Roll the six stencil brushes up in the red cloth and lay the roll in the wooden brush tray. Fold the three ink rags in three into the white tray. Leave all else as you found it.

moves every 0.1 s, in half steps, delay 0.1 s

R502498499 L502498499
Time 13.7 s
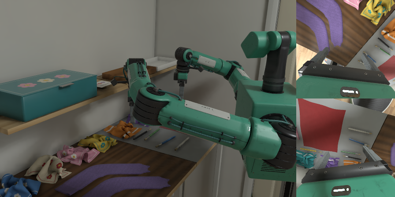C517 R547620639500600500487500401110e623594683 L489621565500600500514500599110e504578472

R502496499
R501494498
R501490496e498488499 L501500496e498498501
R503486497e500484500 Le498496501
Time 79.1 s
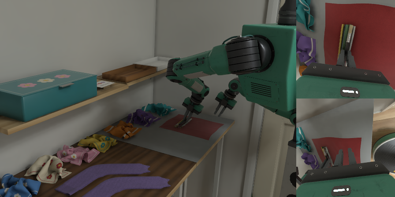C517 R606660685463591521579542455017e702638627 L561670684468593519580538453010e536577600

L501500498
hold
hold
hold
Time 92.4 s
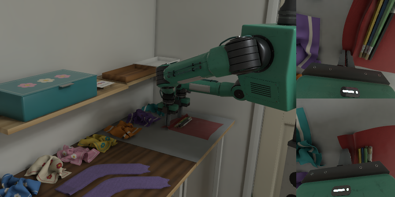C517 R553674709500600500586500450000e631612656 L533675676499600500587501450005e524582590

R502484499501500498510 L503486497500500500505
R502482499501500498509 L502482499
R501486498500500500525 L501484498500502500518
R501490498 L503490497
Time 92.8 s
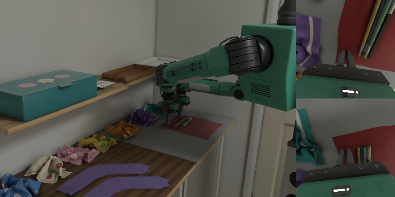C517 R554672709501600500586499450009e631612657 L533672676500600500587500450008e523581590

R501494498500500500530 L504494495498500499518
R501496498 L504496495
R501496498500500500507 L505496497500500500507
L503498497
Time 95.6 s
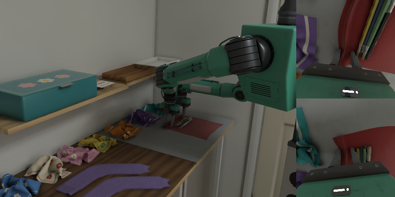C517 R555674708500600500587500450028e632614656 L536675675500600500587501450028e523582589

R506500495500500500495 L506502494501500498495
R508500494 L506502494
R508500494500500500495 L506502494500500500495
R506500495 L506502494
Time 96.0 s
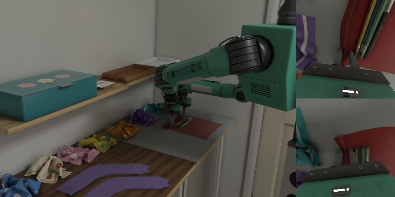C517 R556674708499600500587501450018e634615655 L537675674500600501587500450019e522582588

R506500495501500498495 L506502494498500499494
R506500495 L506502494
R506500495500500500496 L506502494500500500496
R506500495 L506502494
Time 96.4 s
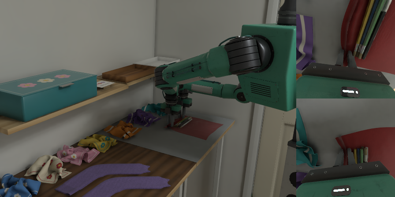C517 R556674707500600500587500450009e635616655 L538675674500600500587500450009e522582588

R506500494500500500497 L506502494500500500497
R506500495 L506502494
R506500495500500500505 L504502495500500500504
hold
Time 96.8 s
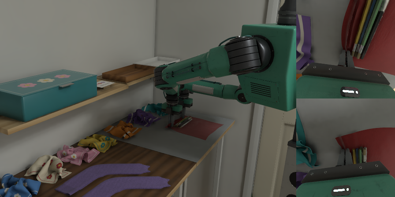C517 R557674707499600500587501451002e636617655 L539675673500600501587500450003e522582588

L501502496
R501500498500502500495 L501502496500500500495
hold
hold
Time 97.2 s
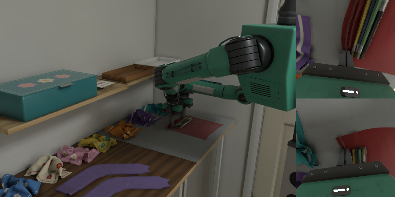C517 R557674706499600500586501450002e636617655 L539675673500600501586501450002e522582588

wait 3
R502496499 L501498496e505496506
R503494497 L501494496
R503490497 L501490496498500499500
R505488497501498498500 L502488494
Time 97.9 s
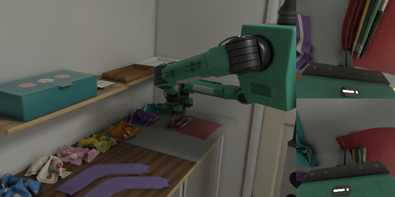C517 R558674706499600500586501450002e636617655 L539674673500600501586500450002e521581588

R506486495 L504488495
R507486496 L504488495
R507488496 L503486497
R507486496498500499500 L504486495
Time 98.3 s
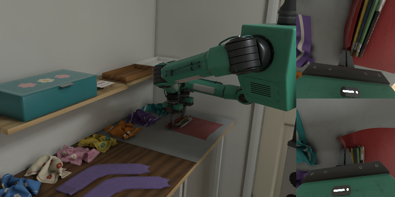C517 R559672706500600500587500451002e637617655 L539672672500600500587500450002e520580588

R506486495 L506488494
R506486494 L506488494
R508488494 L506488494
R508488494 L508486494
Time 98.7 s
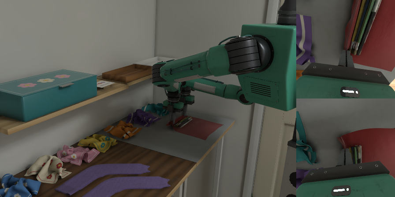C517 R560669705501600499587499451002e639618655 L540670672500600500587500450002e519579587

R508488494 L508488494
R510490495 L509490492
R511492493 L509492492
R511494493 L509492492
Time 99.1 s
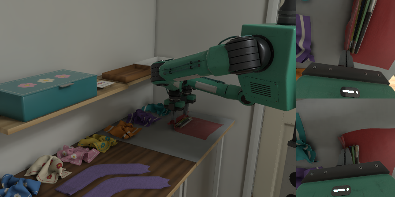C517 R562667704500600499587499451002e640619655 L542668671500600500587500450002e518578587

R511494493e500508494 L511492491
R511492493e502508494 L513494491
R511494493e503504497 L511496493
R510496495e502500499 L508496494
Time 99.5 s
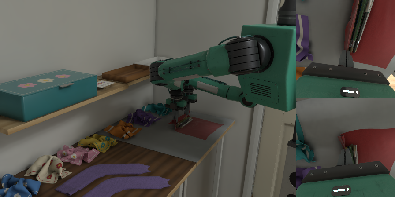C517 R564666703500600499587499451002e642621654 L544667669500600500587500450002e517577586

R508498494 L506496494
R504496495
L503498497
hold
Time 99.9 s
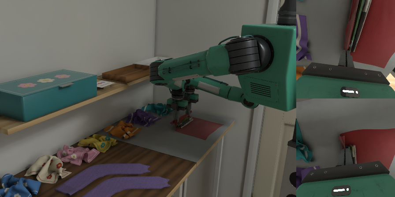C517 R565666702501600499587499451002e644622653 L545666669500600500586500450002e516577586

hold
hold
hold
hold
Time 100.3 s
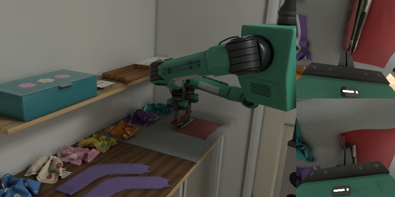C517 R565666702501600499587499451002e644622653 L546666669500600500586500450002e517577586

hold
hold
R502498499502502501500
R505498497503502503500 L503498497501500502500
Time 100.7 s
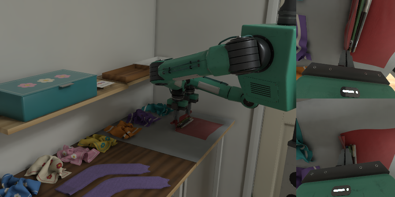C517 R565666702501600499587499451002e644622653 L546666669500600500586500450002e517577586

R506498495505500506500 L506498495502500507500
R506498494504500507500 L508498494505500510500
R508500494505500510500 L508496494507500511500e499488504
R508498494507500512500 L508496494507500511500
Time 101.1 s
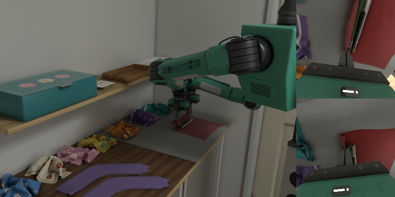C517 R566666702496600503586505450002e648625651 L547666668495600503586506450002e516575586

R511498493509500513500 L508496494507500512500
R510498495509500513500 L508498494507500512500
R508498494507500512500 L508498494507500512500
R508498494506500514500 L509498492507500512500
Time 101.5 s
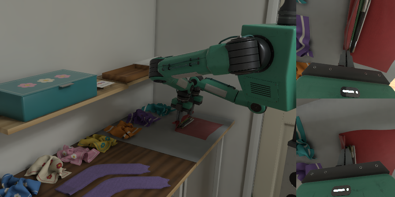C517 R568666701486599509585516451002e655629648 L548666667486599508585516451002e516574587

R509498492508500515500 L508498494509500513500
R511500493509500513500 L508498494509500513500
R508500494509500513500 L508498494508500515500
R508500494508500515500 L508500494508500515500
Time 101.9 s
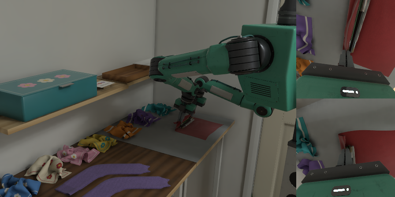C517 R570666700476596514583528452002e662633644 L550666666476596514583527452002e517573588

R508500494508500515500 L507502492508500515500
R508500494508500515500 L507500492508500515500e511496512
R507500492510500516500 L508500494508500515500
R509500492510500516500 L508500494510500516500
